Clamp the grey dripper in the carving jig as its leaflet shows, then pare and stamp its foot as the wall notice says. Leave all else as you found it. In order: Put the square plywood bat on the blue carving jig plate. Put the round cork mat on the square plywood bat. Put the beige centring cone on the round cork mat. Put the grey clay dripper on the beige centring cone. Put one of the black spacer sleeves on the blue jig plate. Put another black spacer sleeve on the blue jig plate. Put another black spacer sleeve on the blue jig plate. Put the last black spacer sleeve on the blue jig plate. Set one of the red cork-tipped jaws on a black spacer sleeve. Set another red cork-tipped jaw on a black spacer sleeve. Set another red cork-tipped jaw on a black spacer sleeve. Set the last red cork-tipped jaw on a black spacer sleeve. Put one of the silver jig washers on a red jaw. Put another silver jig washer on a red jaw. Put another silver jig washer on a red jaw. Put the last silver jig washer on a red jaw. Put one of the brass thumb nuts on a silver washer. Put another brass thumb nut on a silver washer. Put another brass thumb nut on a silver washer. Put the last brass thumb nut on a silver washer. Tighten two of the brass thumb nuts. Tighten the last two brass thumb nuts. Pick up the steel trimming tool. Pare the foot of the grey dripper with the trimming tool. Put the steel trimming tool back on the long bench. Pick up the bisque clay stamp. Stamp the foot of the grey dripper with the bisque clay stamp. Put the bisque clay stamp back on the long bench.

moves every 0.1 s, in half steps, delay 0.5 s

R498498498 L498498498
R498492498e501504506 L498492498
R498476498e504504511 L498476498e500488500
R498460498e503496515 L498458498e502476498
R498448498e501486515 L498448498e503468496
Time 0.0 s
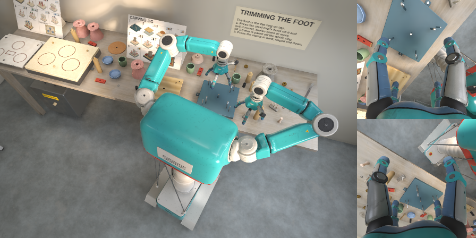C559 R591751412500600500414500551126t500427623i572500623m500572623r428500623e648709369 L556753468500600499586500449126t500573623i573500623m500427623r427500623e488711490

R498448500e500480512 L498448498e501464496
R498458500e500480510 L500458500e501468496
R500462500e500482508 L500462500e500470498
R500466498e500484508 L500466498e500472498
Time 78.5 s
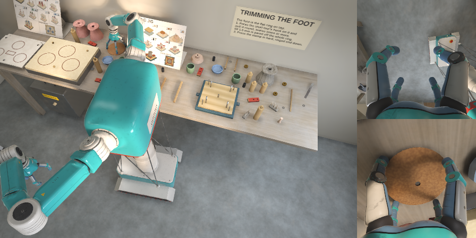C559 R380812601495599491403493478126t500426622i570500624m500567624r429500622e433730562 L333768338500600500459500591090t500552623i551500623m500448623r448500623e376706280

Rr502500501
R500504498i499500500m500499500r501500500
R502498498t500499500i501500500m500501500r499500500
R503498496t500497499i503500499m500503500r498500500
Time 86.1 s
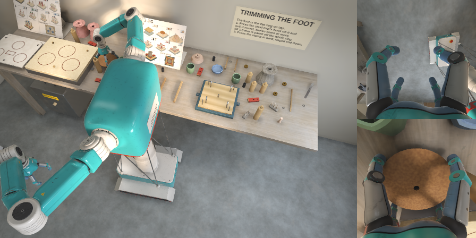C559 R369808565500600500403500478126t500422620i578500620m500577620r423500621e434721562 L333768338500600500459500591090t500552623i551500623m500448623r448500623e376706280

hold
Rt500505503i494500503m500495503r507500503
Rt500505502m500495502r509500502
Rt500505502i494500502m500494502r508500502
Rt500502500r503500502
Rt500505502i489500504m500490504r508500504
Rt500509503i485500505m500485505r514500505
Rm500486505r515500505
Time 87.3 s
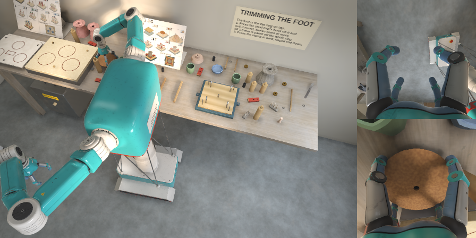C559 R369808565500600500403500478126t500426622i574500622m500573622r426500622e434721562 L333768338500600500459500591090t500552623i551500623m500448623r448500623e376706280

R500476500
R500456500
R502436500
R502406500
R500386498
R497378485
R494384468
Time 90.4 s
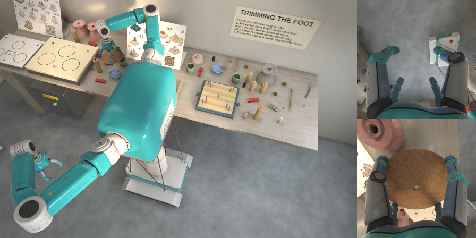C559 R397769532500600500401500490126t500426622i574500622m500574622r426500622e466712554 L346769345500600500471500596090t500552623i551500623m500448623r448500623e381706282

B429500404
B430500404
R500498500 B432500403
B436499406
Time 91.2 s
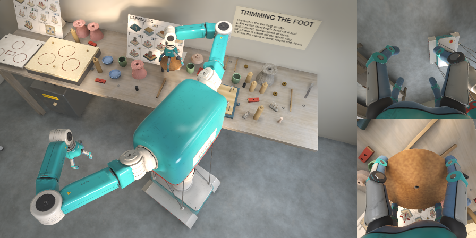C559 R494769516500600500404500526126t500426622i574500622m500574622r426500622e567711512 L381768359500600500506500600090t500552623i551500623m500448623r448500623e391706288

R498498502 B464498433
R496498501 L498498500 B471498441
B479497450
Ri486499504m501488504r513499504 B488496461
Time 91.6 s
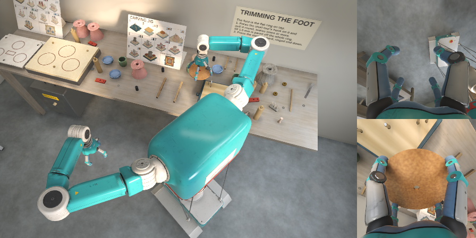C559 R542769495500600500410500544126t500426622i574500622m500574622r426500622e616711474 L400768363500600500525500597090t500552623i551500623m500448623r448500623e397706292

R497500504i486499504m501488504r513499504 L498500502
Ri486499504m501488504r512499504 L498500500
R496498501500498500500i487499504m501488504r513499504
Ri487499504m501488504r513499504 L501496494
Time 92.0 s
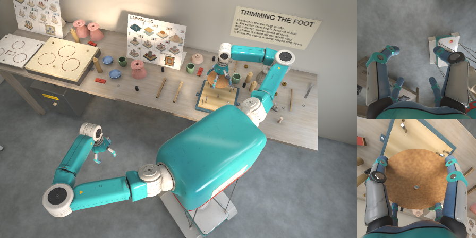C559 R565768481500600500416500554126t500426622i574500622m500574622r426500622e635712454 L410768365500600500536500593090t500552623i551500623m500448623r448500623e399706295

Ri487499504m501488504r513499504
Ri486499505m501488504r512499504
Ri486499505m501488504r512499504
Rt500510503i486499505m501488504r512499504
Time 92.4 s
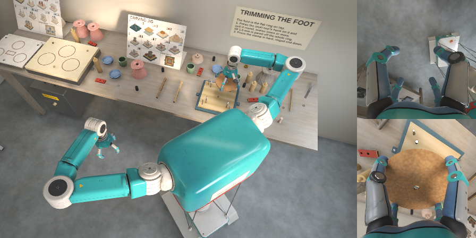C559 R573769478500600500419500559126t500426622i574500622m500574622r426500622e640712449 L412768371500600500541500591090t500552623i551500623m500448623r448500623e397706300

Ri486499504m501488504r512499504
Ri486499504m501488504r512499504
R504500501500498500500i486499504m501488504r513499504 B500500500
R519506508500492500500i487499504m501488504r513499504
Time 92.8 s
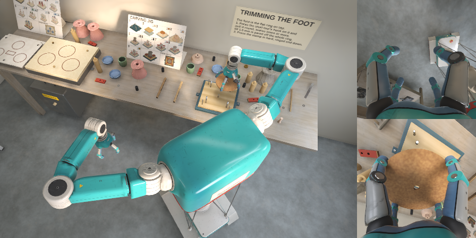C559 R573769478500600500419500558126t500426622i574500622m500574622r427500622e640712449 L412768371500600500541500591090t500552623i551500623m500448623r448500623e397706300

R536514515500486500500i487499504m501488504r513499504
R554522523500478500500i487499504m501488504r512499504
R564528527500472500500i486499505m501488504r512499504
R565532530500470500500i486499505m501488504r512499504
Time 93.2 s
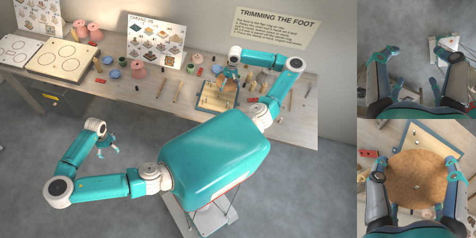C559 R573769478500600500419500558126t500426622i574500622m500574622r426500622e640712449 L412768371500600500541500591090t500552623i551500623m500448623r448500623e397706300

R558530526502474500500i486499505m501488504r512499504
R543524519502480498500i486499504m501488504r512499504
R526518511500488498500i486499504m501488504r512499504
R511508504i486499504m501488504r512499504
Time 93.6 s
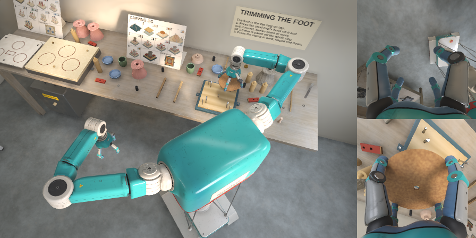C559 R580772481500600500413500549126t500426622i574500622m500574622r427500622e643711445 L412768371500600500541500591090t500552623i551500623m500448623r448500623e397706300

Ri487499504m501488504r512499504
Ri487499504m501488504r512499504
Ri487499504m501488504r512499504
R495498497i486499504m501488504r512499504
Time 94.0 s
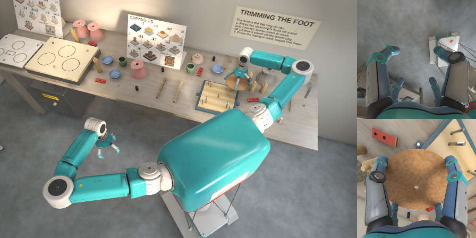C559 R593779487500600500405500531126t500426622i574500622m500574622r426500622e647710441 L412768371500600500541500591090t500552623i551500623m500448623r448500623e397706300

R475498491i486499505m501488504r512499504
R450498484i487499505m501488504r512499504
R425500477i487499505m501488504r512499504
R409504474i486499504m501488504r512499504
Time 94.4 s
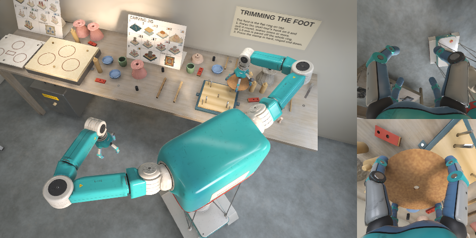C559 R594780487500600500405500530126t500426622i574500622m500574622r426500622e647710441 L412768371500600500541500591090t500552623i551500623m500448623r448500623e397706300

R408512471i486499504m502488504r512499504
R420522474i486499504m502488504r512499504e451532541
R445536481500498502500i487499504m502488504r512499504
R467544489i487499504m502488504r512499504
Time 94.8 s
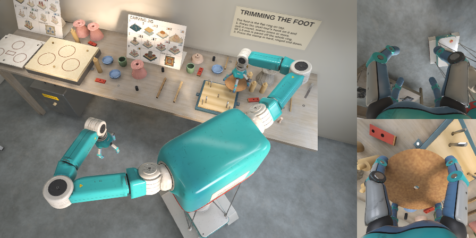C559 R588780486500600500405500530126t500426622i574500622m500574622r426500622e646712444 L412768371500600500541500591090t500552623i551500623m500448623r448500623e397706300

R487548495i487499504m502488504r512499504
R498546498i486499505m502488504r512499504
R502536498i486499505m502488504r512499504
R500526498i486499505m502488504r512499504
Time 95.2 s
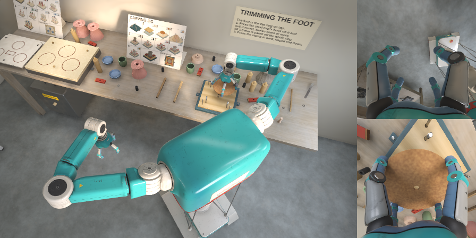C559 R568784480501600500405501530126t500426622i574500622m500574622r426500622e634721454 L412768371500600500541500591090t500552623i551500623m500448623r448500623e397706300

R500520500i486499505m502488504r512499504
R500520500i486499504m502488504r512499504
R502522498i486499504m502488504r512499504
R500524498i486499504m502488504r512499504
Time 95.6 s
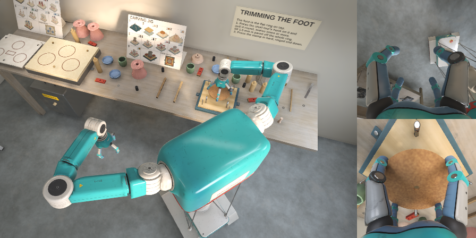C559 R565795479500600500405500530126t500426622i574500622m500574622r426500622e632727455 L412768371500600500541500591090t500552623i551500623m500448623r448500623e397706300

R500522500i487499504m502488504r512499504
R500518500i487499505m502488504r512499504
R500510498i487499505m502489504r512499504
Ri486499505m502489504r512499504
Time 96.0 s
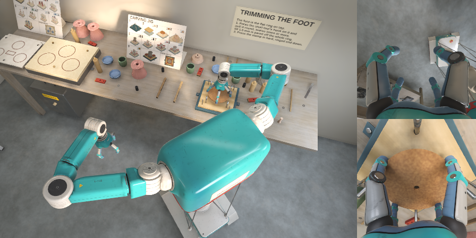C559 R565800479500600500405500530126t500426622i574500622m500574622r426500622e632729455 L412768371500600500541500591090t500552623i551500623m500448623r448500623e397706300

Ri486499504m502488504r512499504
Ri486499504m502488504r512499504
Rt500506503i491499503m501492503r508499503
Rt500501501i498500501m500498501r502500501
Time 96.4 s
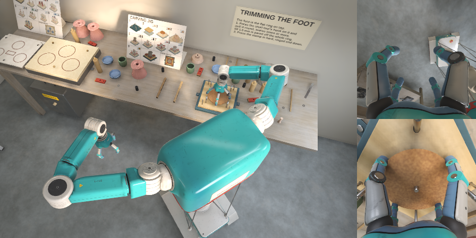C559 R565805479500600500405500530126t500426622i574500622m500574622r426500622e631731455 L412768371500600500541500591090t500552623i551500623m500448623r448500623e397706300

Rt500499500i501500500m500501500r499500500
Rt500498499i503500499m500503499r498500499
Rt500497498i503500498m500503498r497500498
Rt500494496i505500497m500505496r495500496
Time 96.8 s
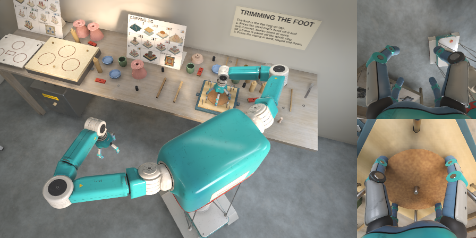C559 R565806479500600500405500530126t500426622i574500622m500574622r426500622e631732455 L412768371500600500541500591090t500552623i551500623m500448623r448500623e397706300

Rt500491494i507500495m500507495r491500494
Rt500494496r494500496
hold
hold
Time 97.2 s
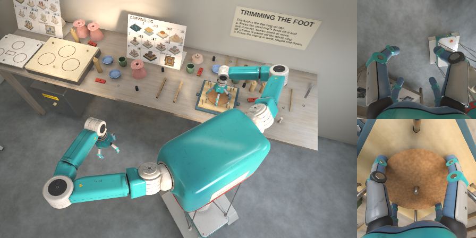C559 R565805479500600500405500530126t500424622i577500621m500576622r424500622e631732455 L412768371500600500541500591090t500552623i551500623m500448623r448500623e397706300

hold
Rr499500500
hold
hold
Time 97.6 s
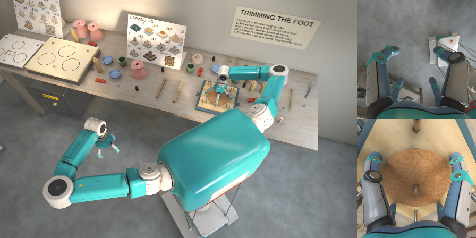C559 R565805479500600500405500530126t500416616i583500617m500582617r417500617e631732455 L412768371500600500541500591090t500552623i551500623m500448623r448500623e397706300

R502472500
R502444500
R502414498
R500396498
R500388500
R502392500
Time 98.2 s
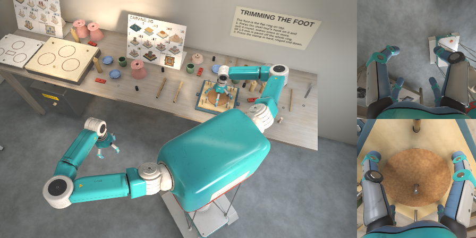C559 R565805479500600500405500530126t500416616i584500616m500583617r416500617e631732455 L412768371500600500541500591090t500552623i551500623m500448623r448500623e397706300

R502416498
R500442498500502498500
R500470498
R500488500500500500500
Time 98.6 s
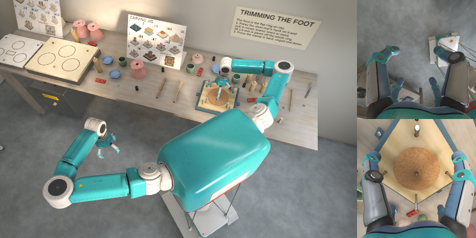C559 R565783479500600500405500530126t500416616i584500616m500583617r416500617e633721454 L412768371500600500541500591090t500552623i551500623m500448623r448500623e397706300

hold
hold
hold
B507500500
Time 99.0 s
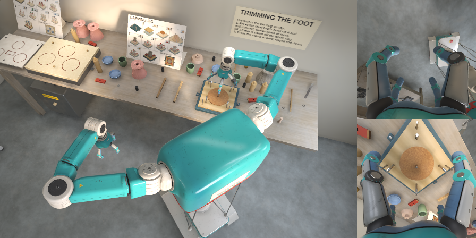C559 R565770479500600500405500530126t500416616i584500616m500583617r416500617e634717454 L412768371500600500541500591090t500552623i551500623m500448623r448500623e397706300

B519500500
B531500501
B542500502
B552500503
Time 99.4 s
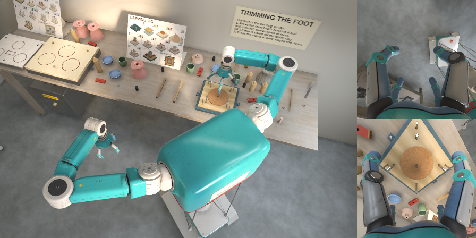C559 R565770479500600500405500530126t500416616i584500616m500583617r416500617e634716454 L412768371500600500541500591090t500552623i551500623m500448623r448500623e397706300

B559500503
B562501504
B563501504
B561501503
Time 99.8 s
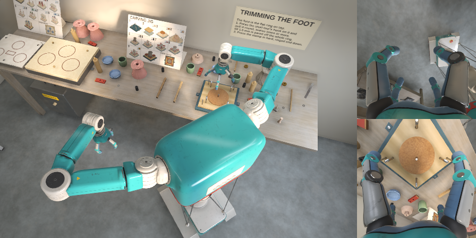C559 R561770487500600500405500530126t500416616i584500616m500583617r416500617e630716460 L407768379500600500541500591090t500552623i551500623m500448623r448500623e393706307

B555501502
B546501502
B535501501
B522501499
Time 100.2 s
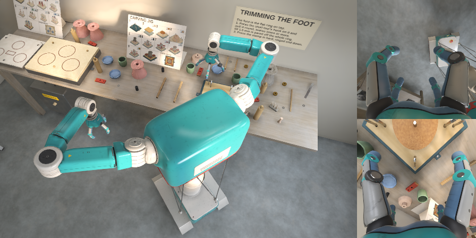C559 R547770510500600500404500530126t500416616i584500616m500583617r416500617e617716481 L394768401500600500541500591090t500552623i551500623m500448623r448500623e381706327

B510502498
hold
hold
hold
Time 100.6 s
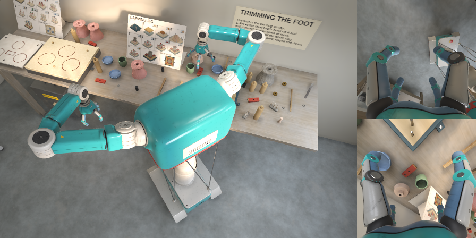C559 R534770529500600500404500529126t500416616i584500616m500583617r416500617e604716502 L382769419500600500540500592090t500552623i551500623m500448623r448500623e369706346

hold
hold
hold
hold
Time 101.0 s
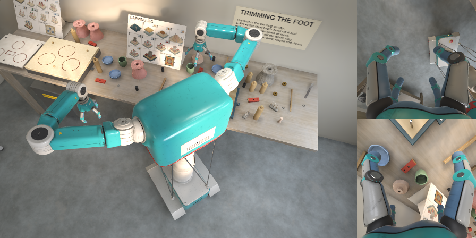C559 R533770532500600500404500529126t500416616i584500616m500583617r416500617e601716507 L380768421500600500540500592090t500552623i551500623m500448623r448500623e366706350

hold
B500500500
Rt500501501i499500501r501500500
Rt500504503i496500503m500497502r504500502
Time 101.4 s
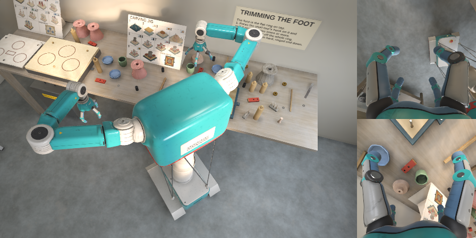C559 R533770532500600500404500529126t500416616i584500616m500583617r416500617e601716507 L380768422500600500540500592090t500552623i551500623m500448623r448500623e366706351

Rt500508505i493500505m500493505r507500505
Rt500510506i490500506m500490506r509500506
Rr508500505
Rr506500503
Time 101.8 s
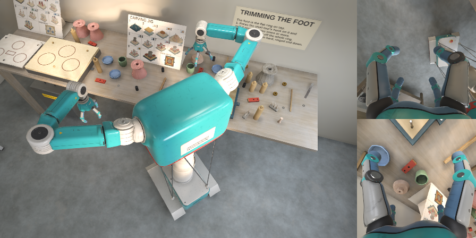C559 R533770531500600500404500529126t500416616i584500616m500583617r416500617e601716507 L381768422500600500540500592090t500552623i551500623m500448623r448500623e366706351

Rt500502501
hold
Rt500501500i498500500m500498500r502500500
R501498506t500509500i490500500m500490500r510500500
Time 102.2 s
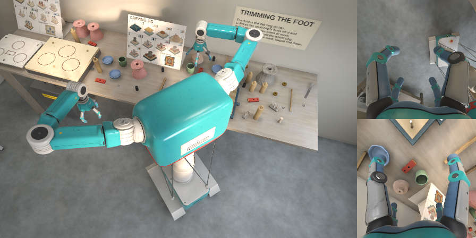C559 R533770531500600500404500529126t500425622i576500622m500576622r424500622e601716507 L381768422500600500540500592090t500552623i551500623m500448623r448500623e366706351

R503498515t500512500i488500500m500487500r512500500
R504498521t500511500i488500500m500488500r511500500
R503498525t500508500i489500500m500488500r511500500
R502498529t500506500i488500500m500488500r511500500
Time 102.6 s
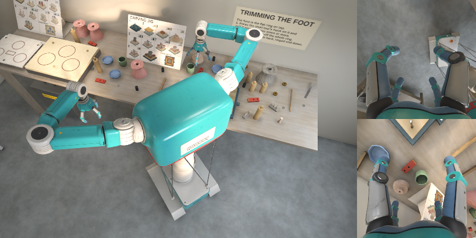C559 R533770531500600500404500529126t500428623i573500623m500573623r427500623e601716507 L380768422500600500540500592090t500552623i551500623m500448623r448500623e366706351

R503498535t500505500i488500500m500488500r511500500
R504498542t500505500i488500500m500488500r511500500
R503498546t500506500i488500500m500488500r511500500
R503500547t500508500i488500500m500488500r512500500
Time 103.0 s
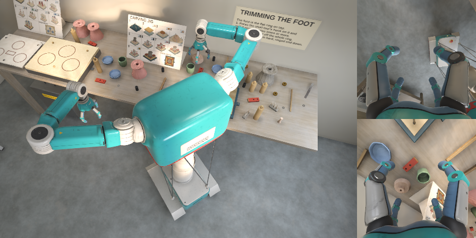C559 R534770536500600500404500529105t500440624i559500623m500559623r440500623e600717508 L381768422500600500540500592090t500552623i551500623m500448623r448500623e366706351

R505500548t500509500i488500500m500488500r512500500
R507502548502502500500t500509500i490500500m500494500r512500500
R506506550t500509500i495500500m500495500r505500500
R504508550t500511500i496500500m500496500r505500500
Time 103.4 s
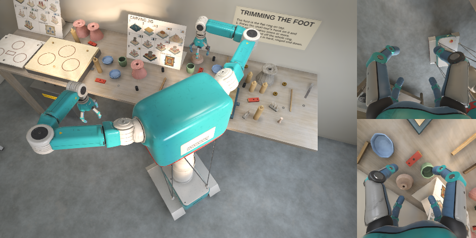C559 R534770544500600499404500529085t500447624i545500623m500545623r453500623e598718509 L381768422500600500540500592090t500552623i551500623m500448623r448500623e366706351

R504508550t500503499m500498499r503500499
R503512544t500504499i491500498m500491498r510500498
R503522533t500505500i499500500m500499500r501500500
R503530525t500505499i496500498m500496499r504500499
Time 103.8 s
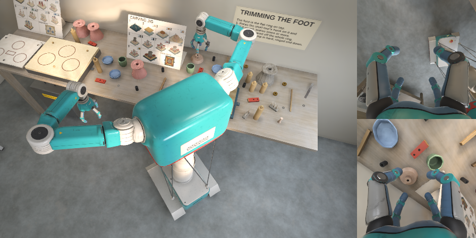C559 R535772555500600500405500530064t500457624i534500623m500535623r466500624e593720512 L381768422500600500540500592090t500552623i551500623m500448623r448500623e366706351

R503534523t500509498i491500497m500491498r508500497
R504534521t500501500i499500500m500499500r501500500
R501534515t500500501i504500501m500504501r496500501
R502534509
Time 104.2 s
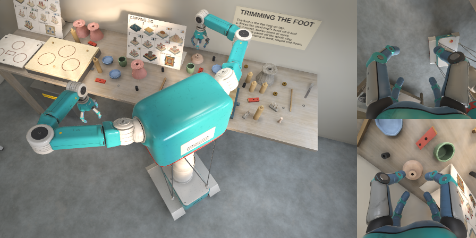C559 R536774564500600500405500530054t500463623i530500623m500530622r471500622e589722513 L380768422500600500540500592090t500552623i551500623m500448623r448500623e366706351

R501536504i505500501
R502534502
R500532502
R500528500
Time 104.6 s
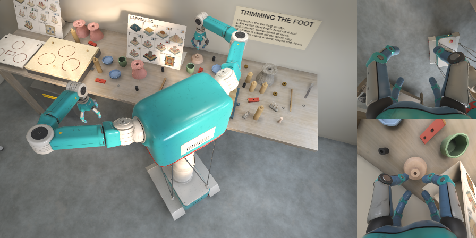C559 R536782569500600500405500530043t500470622i525500621m500526622r475500621e586726515 L380768422500600500540500592090t500552623i551500623m500448623r448500623e366706351

R500522500
R502520498
R500520498
R500514498e498500502
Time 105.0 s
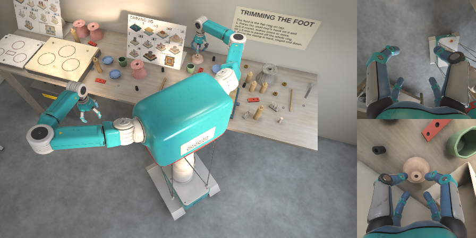C559 R536791570500600500405500530050t500468623i531500623m500532623r469500623e584731515 L380768422500600500540500592090t500552623i551500623m500448623r448500623e366706351

hold
hold
hold
R500500500
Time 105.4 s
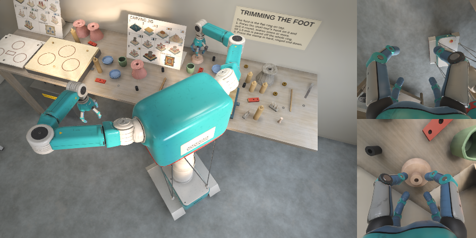C559 R537796570500600500405500530050t500468623i531500623m500532623r469500623e583733515 L380768422500600500540500592090t500552623i551500623m500448623r448500623e366706351

R497512504
R497524505
R499528506
R500526502
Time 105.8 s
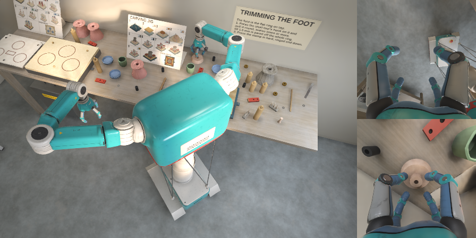C559 R536797570500600500405500530050t500468623i531500623m500532623r469500623e583733515 L381768422500600500540500592090t500552623i551500623m500448623r448500623e366706351

R500524500
R500520500
R500512500
hold
